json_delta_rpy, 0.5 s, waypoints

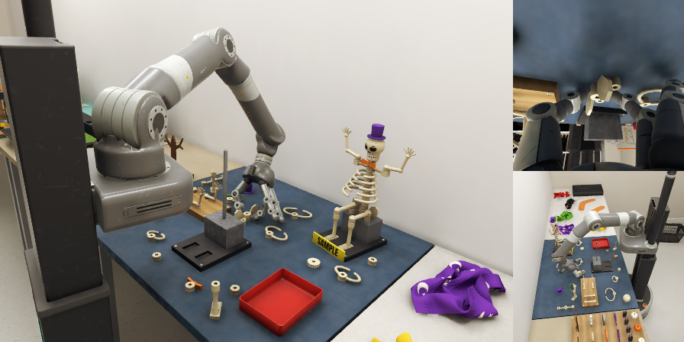R 493 198 27, -46 -25 -85, 42 -91 4, 39, tips 0 -32 176, 30 116 164, 0 30 178, -30 116 164. Base. Camera -166 -755 636, 54 76 -37, 82 -57 5

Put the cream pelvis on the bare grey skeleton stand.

{"arm": {"position": {"x": 0.5, "y": -0.3, "z": -0.5}, "rotation": {"roll": -0.4, "pitch": 0.0, "yaw": 0.4}, "grip": 0.06, "thumb": {"thumb_x": 0.0, "thumb_y": 11.0, "thumb_z": -0.8}, "index": {"index_x": 0.0, "index_y": 7.6, "index_z": -6.9}, "middle": {"middle_x": 0.0, "middle_y": -13.5, "middle_z": -1.7}, "ring": {"ring_x": 0.0, "ring_y": 7.6, "ring_z": -6.9}}}
